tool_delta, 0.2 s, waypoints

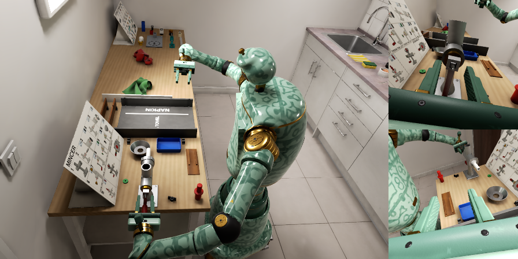R -2 688 1189, -4 34 -94, -100 0 4, 50. L -117 871 590, -10 1 100, 99 9 9, 40. Base. Camera 1811, 5 65 76, 100 -8 0

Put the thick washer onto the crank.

R499500500500501500500 L520497490499500499503 B500500500
